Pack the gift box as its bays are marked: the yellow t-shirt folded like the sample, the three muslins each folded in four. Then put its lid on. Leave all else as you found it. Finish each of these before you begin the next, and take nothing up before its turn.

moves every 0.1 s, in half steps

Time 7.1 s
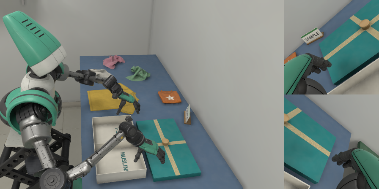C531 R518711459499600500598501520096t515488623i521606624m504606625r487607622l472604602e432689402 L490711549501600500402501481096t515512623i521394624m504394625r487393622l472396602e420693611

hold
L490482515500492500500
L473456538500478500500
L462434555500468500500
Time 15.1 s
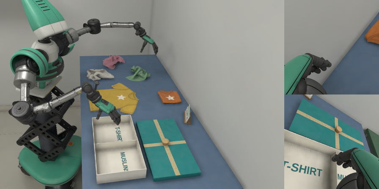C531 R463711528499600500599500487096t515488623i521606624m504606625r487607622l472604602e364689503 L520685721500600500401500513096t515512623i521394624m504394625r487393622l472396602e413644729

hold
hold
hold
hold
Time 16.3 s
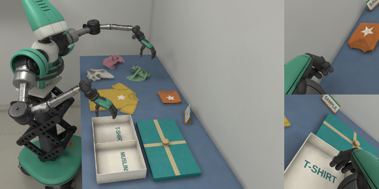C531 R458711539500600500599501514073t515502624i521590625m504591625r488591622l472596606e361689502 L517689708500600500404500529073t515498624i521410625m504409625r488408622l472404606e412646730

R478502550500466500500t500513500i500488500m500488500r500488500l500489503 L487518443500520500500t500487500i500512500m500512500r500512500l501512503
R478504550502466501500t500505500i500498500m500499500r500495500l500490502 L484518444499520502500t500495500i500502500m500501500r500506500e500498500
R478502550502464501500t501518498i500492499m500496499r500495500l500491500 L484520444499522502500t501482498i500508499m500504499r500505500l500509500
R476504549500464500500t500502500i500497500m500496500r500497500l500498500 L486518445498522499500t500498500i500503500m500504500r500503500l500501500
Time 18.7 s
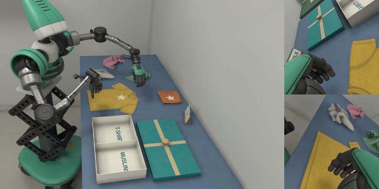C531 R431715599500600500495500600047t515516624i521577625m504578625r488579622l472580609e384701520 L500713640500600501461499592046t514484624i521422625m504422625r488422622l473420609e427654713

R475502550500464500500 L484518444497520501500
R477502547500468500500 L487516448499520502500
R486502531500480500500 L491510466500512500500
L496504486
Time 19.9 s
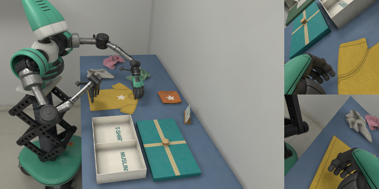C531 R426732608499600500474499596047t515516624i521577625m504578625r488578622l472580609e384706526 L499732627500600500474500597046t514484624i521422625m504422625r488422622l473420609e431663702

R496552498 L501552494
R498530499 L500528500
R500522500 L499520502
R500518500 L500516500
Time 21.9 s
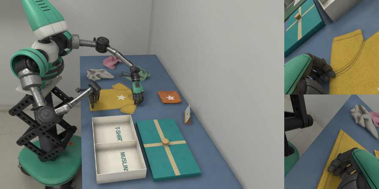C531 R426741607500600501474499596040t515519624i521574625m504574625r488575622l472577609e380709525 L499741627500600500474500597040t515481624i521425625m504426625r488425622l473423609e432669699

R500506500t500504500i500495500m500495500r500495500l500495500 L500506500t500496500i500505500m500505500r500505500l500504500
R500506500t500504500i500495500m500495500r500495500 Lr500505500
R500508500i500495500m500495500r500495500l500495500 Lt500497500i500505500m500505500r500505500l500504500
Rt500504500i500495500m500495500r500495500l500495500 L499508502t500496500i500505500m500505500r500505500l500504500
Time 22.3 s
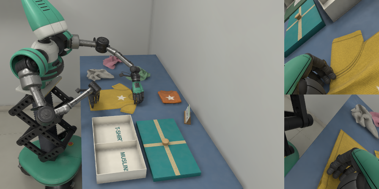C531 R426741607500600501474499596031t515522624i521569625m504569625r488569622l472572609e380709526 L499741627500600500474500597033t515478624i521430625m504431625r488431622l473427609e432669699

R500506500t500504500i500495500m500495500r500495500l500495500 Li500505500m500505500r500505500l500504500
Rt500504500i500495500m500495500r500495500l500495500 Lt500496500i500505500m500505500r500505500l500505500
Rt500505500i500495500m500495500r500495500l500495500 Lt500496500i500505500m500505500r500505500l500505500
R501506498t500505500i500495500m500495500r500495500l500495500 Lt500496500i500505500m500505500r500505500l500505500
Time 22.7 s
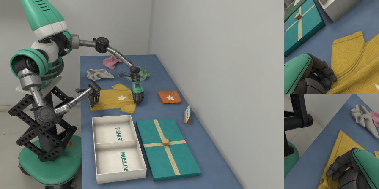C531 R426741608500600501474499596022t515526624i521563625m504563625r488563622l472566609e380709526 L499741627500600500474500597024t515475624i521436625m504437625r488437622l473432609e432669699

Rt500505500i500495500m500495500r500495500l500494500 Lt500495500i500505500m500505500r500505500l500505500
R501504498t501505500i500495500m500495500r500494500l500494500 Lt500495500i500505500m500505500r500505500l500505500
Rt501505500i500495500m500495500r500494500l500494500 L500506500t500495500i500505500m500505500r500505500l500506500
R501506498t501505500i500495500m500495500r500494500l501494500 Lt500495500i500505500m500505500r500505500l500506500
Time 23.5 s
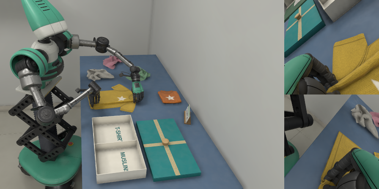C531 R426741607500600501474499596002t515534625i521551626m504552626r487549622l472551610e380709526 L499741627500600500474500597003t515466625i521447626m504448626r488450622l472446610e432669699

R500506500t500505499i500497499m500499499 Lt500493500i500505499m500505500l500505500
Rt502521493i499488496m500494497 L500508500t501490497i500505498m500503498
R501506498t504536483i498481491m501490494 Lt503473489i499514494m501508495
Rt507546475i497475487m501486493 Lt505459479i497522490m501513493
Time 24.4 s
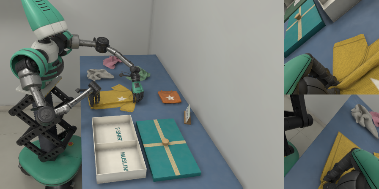C531 R426741607500600501474499596000t516536625i522550626m507551626r488547622l472549609e380709526 L499741627500600500474500597000t515462625i522449626m504451626r488453622l472451610e432669699

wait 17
R499500502 L499500502
R498492504 L500494504
R498486504 L500486504t506458476
R498480504 L499480506
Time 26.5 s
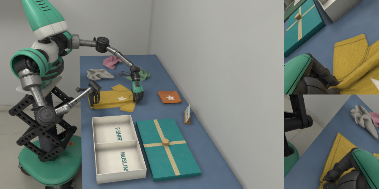C531 R426740608500600501474499596000t516537625i522550626m507551626r487547622l472549609e380709526 L499740627500600500474500597000t515462625i522449626m504451626r488453622l472451610e432668700

R497476505 L499476506
R494472508 L498472508
R494470511 L500470509
R495470509 L499470511
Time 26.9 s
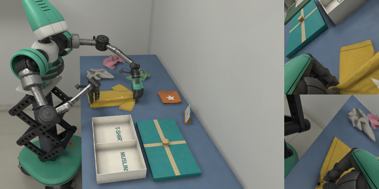C531 R425735609500600501474499596000t516537625i522550626m507551626r487547622l472549609e382708526 L498735628500600500474500597000t515462625i522449626m504451626r488453622l472451610e431666702

R495472509 L499472511
R494474508 L500472509
R497482505 L499482506
R499492502
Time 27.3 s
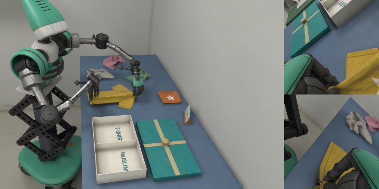C531 R424730611500600501474499596000t516537625i522550626m507551626r487547622l472549609e384707527 L498729631500600500474500597000t515462625i522449626m504451626r488453622l472451610e430664704

hold
hold
hold
R497488510508500502500 L497486510507500504500
R493476521518500505500 L494474520513498505500
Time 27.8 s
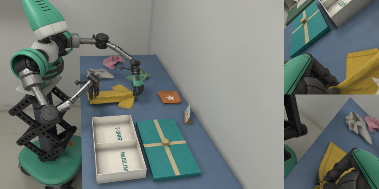C531 R424729611499600502474498596000t516537625i522550626m507551626r487547622l472549609e384707527 L498729631499600502474498597000t515462625i522449626m504451626r488453622l472451610e430663704

R490468527524500506500 L493464526518498505500e502462501
R490468527524500506500 L492468528518500505500e500462500
R491468525524500506500 L493466526518500505500
R493468526523500508500 L493468526520500506500
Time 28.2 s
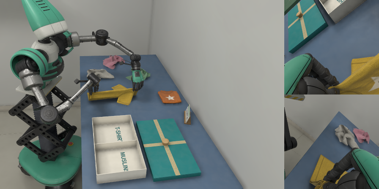C531 R422722617495598519474481595000t516537625i522550626m507551626r487547622l472549609e383709529 L496722637496599513474486595000t515462625i522449626m504451626r488453622l472451610e430656705

R493470526523498508500 L492468528520500506500
R492470528524498506500 L493468526518500505500
R492472528524500506500 L492470528518500505500
R489474528524502506500 L491474529518500505500
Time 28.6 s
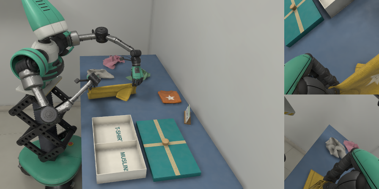C531 R421716623491593534475464590000t516537625i522550626m507551626r487547622l472549609e382712531 L495716643492596526474473593000t515462625i522449626m504451626r488453622l472451610e430651704

R489478528523500508500 L491474529518500505500
R491478529526500507500 L493476530520500506500
R491478529526500507500 L491476529520500506500
R491478529524500506500 L491476529518500505500
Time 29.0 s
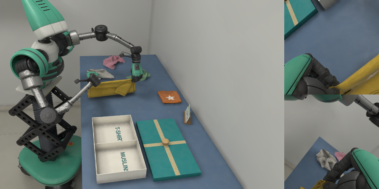C531 R419711630486586550477448582000t516537625i522550626m507551626r487547622l472549609e379716535 L493711650489592538475460588000t515462625i522449626m504451626r488453622l472451610e430647704

R491478529524500506500 L491476529518500505500
R492478528521500507500 L491478529518500505500
R493486517513500505500 L495484518
R496494507
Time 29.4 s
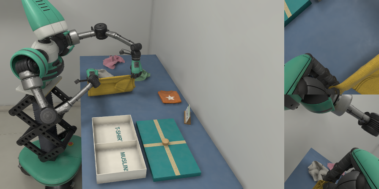C531 R418707636483577561479437574000t516537625i522550626m507551626r487547622l472549609e377719539 L491706655486587547476451584000t515462625i522449626m504451626r488453622l472451610e429644704

R499500502502500501500 L500498500502500501500
R500500500
hold
hold
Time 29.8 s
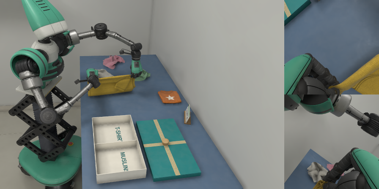C531 R418707636483577562480436574000t516537625i522550626m507551626r487547622l472549609e377719539 L491706655486587548476450583000t515462625i522449626m504451626r488453622l472451610e430644703

hold
R499500497 L501502498
R502508492 L501508494500502500500e502494492
R503516486 L503516486e505500487
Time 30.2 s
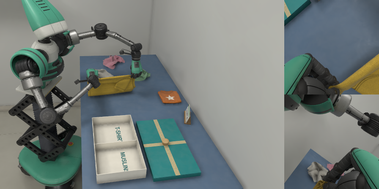C531 R418707635483577562479436574000t516537625i522550626m507551626r487547622l472549609e377719539 L491707655486587548477450583000t515462625i522449626m504451626r488453622l472451610e430644703

R505520482 L505520482
R503522481 L505524482
R506522480 L505522482
R504524480 L506526480
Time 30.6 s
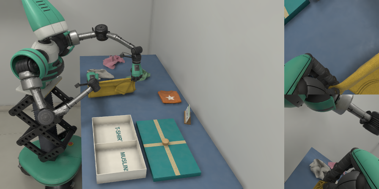C531 R419712631483577562480436574000t516537625i522550626m507551626r487547622l472549609e374720537 L492711651486586548477450583000t515462625i522449626m504451626r488453622l472451610e431646699

R505524478498500499500 L507526479501502498500
R505526478 L507524479
R507526479498500499500 L505524478
R506524480498500499500 L505526478
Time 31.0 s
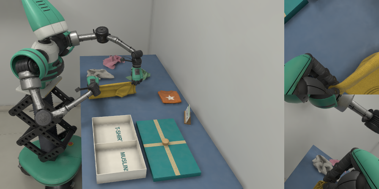C531 R420717627483577561479436574000t516537625i522550626m507551626r487547622l472549609e372720535 L494716647487586549478449583000t515462625i522449626m504451626r488453622l472451610e433649695

R506524480496500498500 L507526479
R505524478 L507526479
R505524478 L507524479
R505524478498500499500 L504524480
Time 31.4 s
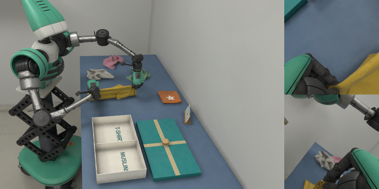C531 R421722623484578560479438575000t516537625i522550626m507551626r487547622l472549609e370720533 L495722642487586549477450583000t515462625i522449626m504451626r488453622l472451610e435652690

R506524480 L504522480
R505522482496500500500 L505522482
R504522484 L505522482
R505522482 L505522482e505510473
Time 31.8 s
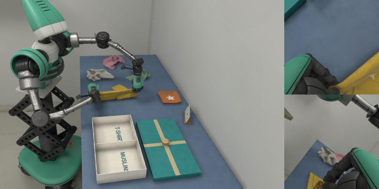C531 R422727619484579559479439577000t516537625i522550626m507551626r487547622l472549609e369719532 L496726639487586549477450583000t515462625i522449626m504451626r488453622l472451610e435655686

R505522482498500499500 L505522482e502508474
R503520481496500498500 L505522482
R503522481 L504522484
R505520482 L505520482
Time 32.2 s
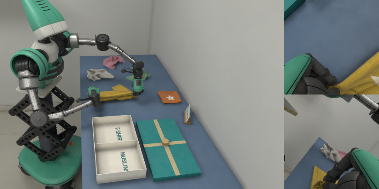C531 R423731615484580557478441578000t516537625i522550626m507551626r487547622l472549609e368719531 L497731635487586549477450583000t515462625i522449626m504451626r488453622l472451610e436658681

R505518482496500500500 L505518482
R505514482494500499500 L506516480
R505512482492500498500 L506514480
R505512482493500496500 L504514480
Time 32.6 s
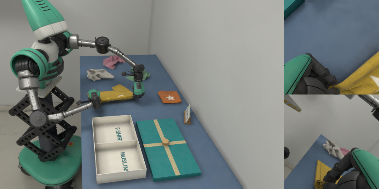C531 R424735612485582555478443579000t516537625i522550626m507551626r487547622l472549609e367718530 L498735631487586549477450583000t515462625i522449626m504451626r488453622l472451610e436661675

R506512480495500497500 L506512480
R504510480494500499500 L506512480
R505506478492500498500 L507510479498500499500
R506504476488500496500 L507508474496500498500
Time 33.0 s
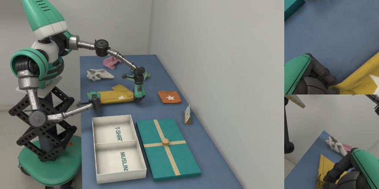C531 R425737608486585551477447582000t516537625i522550626m507551626r487547622l472549609e367717528 L499737628487586549477450583000t515462625i522449626m504451626r488453622l472451610e435664669

R507504474488500496500 L507508474494500499500
R506504476488500498500 L506506476
R504502484 L504502484496500498500
L502500492
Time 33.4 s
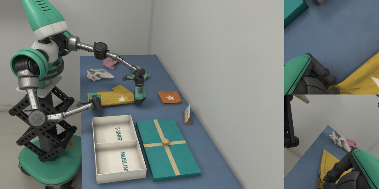C531 R427738602488589544476454586000t516537625i522550626m507551626r487547622l472549609e368715525 L500738622488588546477453585000t515462625i522449626m504451626r488453622l472451610e434666663

hold
hold
hold
hold
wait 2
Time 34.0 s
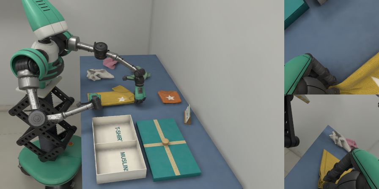C531 R427738602488589544476454586000t516537625i522550626m507551626r487547622l472549609e368715525 L501738622488588545477453585000t515462625i522449626m504451626r488453622l472451610e434666664

Rt504537481i497480490m497489493r500503500l499503500 Lt504465482i497520491m500509494r500497500l499497500
Rt501515493i499497498m497501497r499511501l498511501 Lt502486493i499503497m499495498r500492500l499491501
Rt500493499i499514500m498515499r499522502l499517501 Lt500508499i499487500m500483499r499482500l500481500
Rt500486499i499517500m501514500r500516500l500517500 Lt500515500i499483500m501484500r500479501l500479500
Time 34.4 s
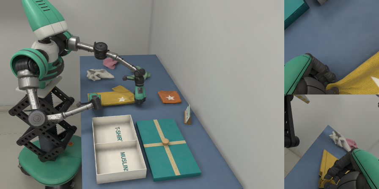C531 R427738602488589544476454586006t515537624i521557626m504559625r487562624l471562610e368715525 L501738622488588546477453585005t515462623i521442626m503441625r487441622l471438610e434666664

Rt500483500i499520499m501517500r501508498l501510499 Lt500519501i499482499m502483500r500486500l501486499
Rt500490500i500510499m500508500r501504498l501506499 Lt500511501i500491499m501492500
Rt500497500i500502499m500504500l501504499 Lt500503500i500498499m500497500
Ri500498500
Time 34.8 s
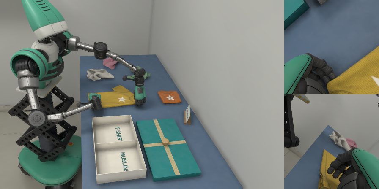C531 R427738602488589544476454586031t515524624i521570625m504570625r488569622l472571609e368715525 L501738622488588546477453585030t515476624i521430625m504431625r487431622l472428609e434666664

Rt500501501
Rr500501500
R500498500
hold
R499496502 L500498500
L500496500
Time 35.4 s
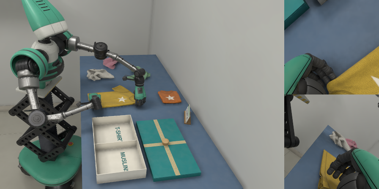C531 R427738602488589544476454586030t515524625i521569625m504569625r488570622l472572609e368715525 L501738622488588546477453585030t515476624i521431625m504431625r487431622l472428609e434666664

R500496500 L500494500
R500496500
R500496500 L499496502
hold
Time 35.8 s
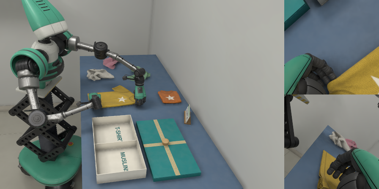C531 R427737602488589544476454586030t515524625i521569625m504569625r488570622l472572609e368715525 L501737622488588546477453585030t515476624i521431625m504431625r487431622l472428609e434666664

L500498500
hold
hold
R500496500498500499500r500501500 L500498500t500501500i500499500m500498500r500498500l500498500
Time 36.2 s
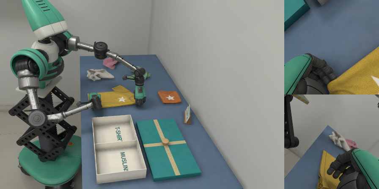C531 R427737602488589544476454586030t515524625i521569625m504569625r488570622l472572609e368715525 L501737622488588546477453585030t515476624i521431625m504431625r487431622l472428609e434666664

R501484498495500497500t500494499i500506500m500506500r500506500l500506500 L501484498496500500500t500507500i500493500m500492500r500492500l500493500
R501470494488500496500t500491499i500509500m500508500r500509500l500508500 L501470494489500499500t500508500i500492500m500491500r500491500l500492500
R502462492486500497500t500492500r500507500 L501460494488498498500
R501460494486500497500l500504500 L501460494488498498500
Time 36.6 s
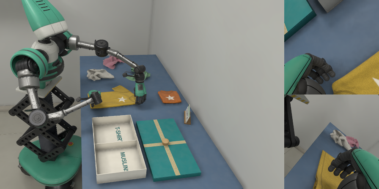C531 R427731601490592537475462589046t515516624i521577625m504577625r488578622l472579609e370713524 L501732621489591540476459588045t515483624i521423625m504422625r487422622l472420609e435663668

R501460494486500497500 L502462492488498498500e503476529
R501462498484500496500 L502462496486500497500e502474535
R494468524484500496500 L494466528484500496500
R485470553485500494500 L483470561482500495500
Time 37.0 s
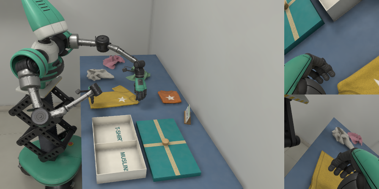C531 R427725601492596528475471592047t515515625i521578625m504577625r488578622l472580609e375710523 L501725621491594532475467591046t515484624i521423625m504422625r487422622l472420609e436658677

R479474573482500495500 L476474583480500494500
R479474577482500495500 L476472584480500494500
R481474574484500496500 L475474582480500496500e465488613
R480474571485500494500 L476476580481500497500
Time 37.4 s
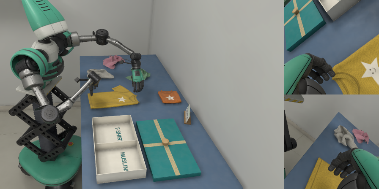C531 R423720617496599515474485595047t515515625i521578625m504577625r488578622l472580609e384709530 L496720639496598517474483595046t515484624i521423625m504422625r487422622l472420609e431655703

R480474571485500494500 L477474578481500497500
R479474573482500495500 L476474580481500497500
R479474573484500496500 L476474583480500496500
R481476569485500494500 L478478576482500495500
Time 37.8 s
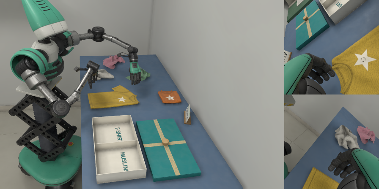C531 R419715631499600503473497596047t515515625i521578625m504577625r488578622l472580609e395707541 L491715655499600503474497596046t515484624i521423625m504422625r487422622l472420609e421656721

R488484544490500497500 L485484549
L493492517496500500500
hold
R500500496
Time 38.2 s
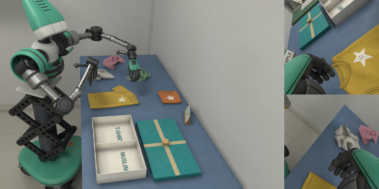C531 R418713635500600499473501596047t515515625i521578625m504577625r488578622l472580609e400705546 L490713658500600500474500596046t515484624i521423625m504422625r487422622l472420609e416657727

L500500500
R499514502 L501514498
R499542502 L503542490e510506490
R499564497 L504564484502500501500
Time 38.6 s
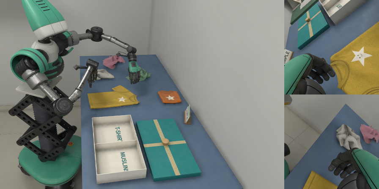C531 R418719635500600500473500596047t515515625i521578625m504577625r488578622l472580609e398707545 L490719657499600500474500596046t515484624i521423625m504422625r487422622l472420609e417658726

R500570496 L505570482
R499570497 L505570482
R498570499501500498500 L505570482
R498560499 L503560486
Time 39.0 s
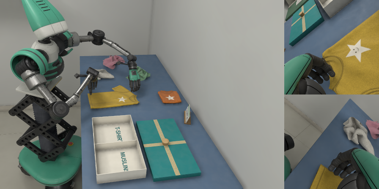C531 R418731635500600500473500596047t515515625i521578625m504577625r488578622l472580609e392711543 L491731654499600501474499596046t515484624i521423625m504422625r487422622l472420609e420663722

R499544497 L501544494
R500532500 L501530498
R500530500 L500526500
R498524499 L498520499
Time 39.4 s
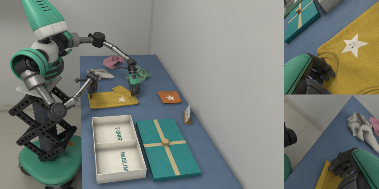C531 R418740635500600500473500596047t515515625i521578625m504577625r488578622l472580609e389713542 L492740653499600501473499596046t515484624i521423625m504422625r487422622l472420609e421667720

hold
R500502500
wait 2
L499500502
R500500500 L500502500
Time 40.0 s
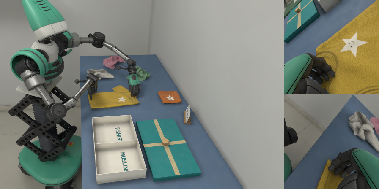C531 R418741635500600500473500596047t515515625i521578625m504577625r488578622l472580609e389713542 L491740653499600500473499596046t515484624i521423625m504422625r487422622l472420609e421667720

R500504500 L500506500
R500506500 L500506500
R500506500 L499508502
Li500499501
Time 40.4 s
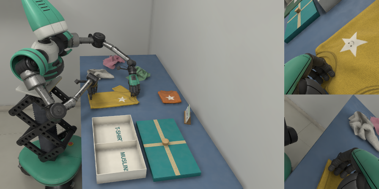C531 R418741635501600500473500596047t515515625i521578625m504577625r488578622l472580609e388714542 L492741653500600500474500596046t515484624i521423625m504422625r487422622l472420609e421668720

R500504500t500501500 Lm500500501
Rm500501501
Ri501500501
hold
Rt500506500i500495500m500495500r500495500l500494500 Lt500496501i500505500m500505501r500505500l500505500
R500506500i500494500
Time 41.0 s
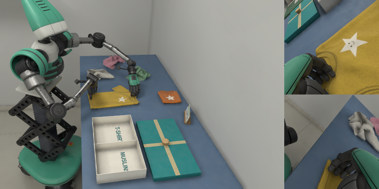C531 R418741635501600501473500596043t515517625i521576626m504575625r488576622l472577609e388714542 L492741653500600500473500596042t515482624i521425626m504424625r487424622l472423609e421668720

Ri500494500m500495500r500495500l500494500 Lt500496500i500506500m500505500r500506500
Rt500505500i500495500m500495500r500495500l500494500 Lt500495500i500506500m500505500r500506500l500505500
R501506498t500505500i500494500m500495500r500495500l500494500 L499506502t500495500i500506500m500505500r500506500l500505500
Rt500505500i500494500m500495500r500495500l500495500 Li500506500m500505500r500506500l501505500
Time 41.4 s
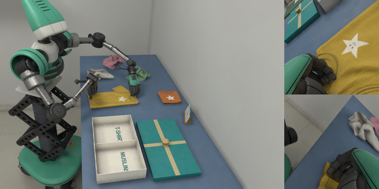C531 R418741635501600501473500596034t515521625i521570626m504570625r488570622l472571609e388714542 L492741653500600500473500596032t515478625i521431626m504430625r487430622l472428609e421668720

Rt500506500i500494500m500495500r500495500l501495500 L499508502t500495500i500506500m500505500r500506500l501505500
Rt500506500i500494500m500495500r500495500l501495500 Lt500495500i500506500m500505500r500506500l500505500
Rt500506500i500494500m500495500r500495500l500495500 Lt500495500i500506500r500506500l500505500
Rt501506500i500494500m500495500r500495500l500495500 Lt499495500i500506500m500504501r500506500l500505500
